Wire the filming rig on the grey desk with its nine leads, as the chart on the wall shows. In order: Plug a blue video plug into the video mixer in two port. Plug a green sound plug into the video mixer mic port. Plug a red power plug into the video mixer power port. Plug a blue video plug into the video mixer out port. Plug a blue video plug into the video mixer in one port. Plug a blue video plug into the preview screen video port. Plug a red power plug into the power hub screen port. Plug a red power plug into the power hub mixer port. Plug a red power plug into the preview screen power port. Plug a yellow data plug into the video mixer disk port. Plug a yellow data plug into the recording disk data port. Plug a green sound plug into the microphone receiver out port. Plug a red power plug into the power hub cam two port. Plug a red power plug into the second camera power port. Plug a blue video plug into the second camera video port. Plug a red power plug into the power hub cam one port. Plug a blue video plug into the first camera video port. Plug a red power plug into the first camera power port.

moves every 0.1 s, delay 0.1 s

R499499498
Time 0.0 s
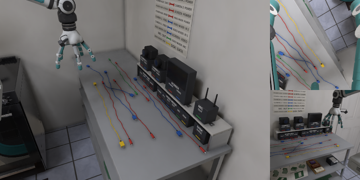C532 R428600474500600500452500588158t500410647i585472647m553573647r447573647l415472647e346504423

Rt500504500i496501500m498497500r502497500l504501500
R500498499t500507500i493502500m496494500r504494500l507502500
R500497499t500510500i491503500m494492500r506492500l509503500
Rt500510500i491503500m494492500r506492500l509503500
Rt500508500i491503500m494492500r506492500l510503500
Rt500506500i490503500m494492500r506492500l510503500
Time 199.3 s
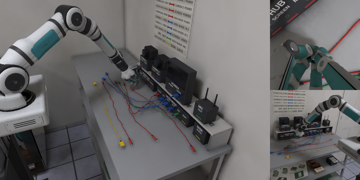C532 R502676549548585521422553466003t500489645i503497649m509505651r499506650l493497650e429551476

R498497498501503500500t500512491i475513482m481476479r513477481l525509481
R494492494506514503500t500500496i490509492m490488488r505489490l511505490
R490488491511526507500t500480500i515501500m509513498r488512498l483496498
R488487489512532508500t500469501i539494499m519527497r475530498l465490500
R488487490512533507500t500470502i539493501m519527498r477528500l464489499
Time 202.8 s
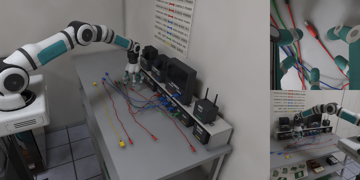C532 R498674549498600501565502424073t500456646i542486647m526536647r474536647l458487647e438568477

R499506499
R499501498
hold
hold
Ri489503500m493491500r507491500l511503500
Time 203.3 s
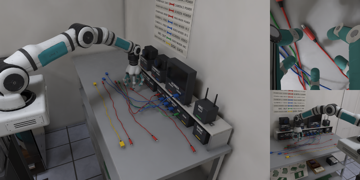C532 R498677549499600501563502423073t500456646i542486647m526536647r474536647l458487647e439571477

Ri492502502l508502502
Ri492503502m493491500r507490500l508502502
Ri492503501m495493499r504493499l508503501
Ri491503501m497495500l509503501
Ri490503500l510503500
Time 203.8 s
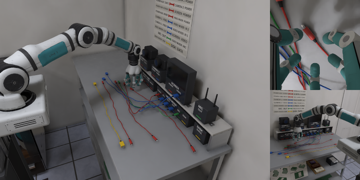C532 R498677549499600501563502423054t500456646i531490649m518525647r482524647l469490649e439571477

Ri488504498m499499500r501499500l511504499
Ri489504497l511504497
hold
hold
R499507498
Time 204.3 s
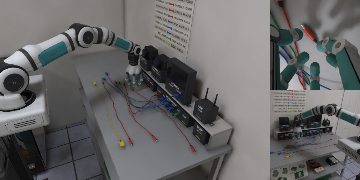C532 R498677549499600501563502423051t500456646i517495647m517523647r483523647l483495647e439571477

R499515498l501500500
R499519498
R500517498501500500500
R499513498
R499508499
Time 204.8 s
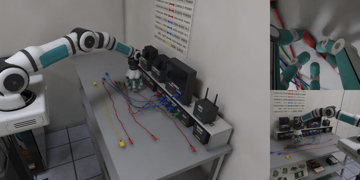C532 R498686548498600502564502423051t500456646i516495647m517523647r483523647l484495647e439576478

R498506499
R498504499
R499502499
hold
hold
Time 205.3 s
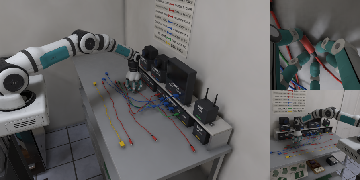C532 R498688549498600502564503423052t500456646i516495647m517523647r483523647l484495647e440579478

hold
hold
hold
hold
R499500499
hold
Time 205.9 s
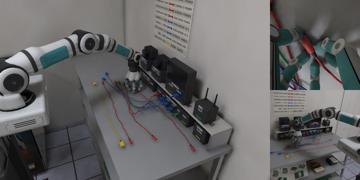C532 R498688549498600502564503423052t500456646i516495647m517523647r483523647l484495647e440579478

hold
hold
R500500498
hold
hold
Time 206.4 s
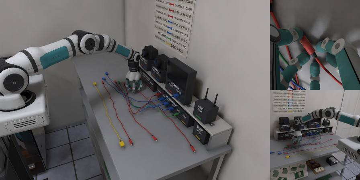C532 R498688549498600502564503423052t500456646i516495647m517523647r483523647l484495647e440579478

R499500498
hold
hold
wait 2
Rm495493501r505493501
hold
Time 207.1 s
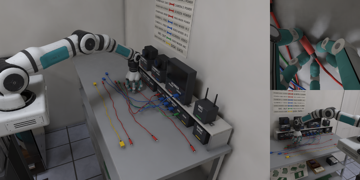C532 R498689549498600502564503423052t500456646i516495647m517523647r483523647l484495647e440579478

Rm495493500r505493500
Rm495493500r505493500
Rm495493500r505493500
Rm495493499r505493499
Rm495493499r505493499
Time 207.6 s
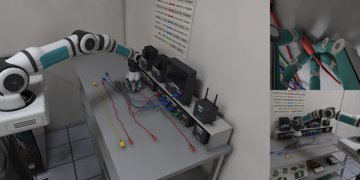C532 R498688549498600502564503423036t500456646i516495647m510513648r490513648l484495647e440579478

Rm495493498r506493498
Rm497496499r503496499
Rm498498499r502499499
Rm498500499
hold
R499500498501500501500
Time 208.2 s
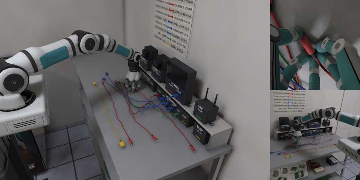C532 R498689549498600502564503423026t500456646i516495647m507507648r493507647l484495647e440579478

R500499497506500504500
R501498496511500508500
R501498495514500510500
R502498496515500510500m498499499r502500499
R502498496515500510500r501500499
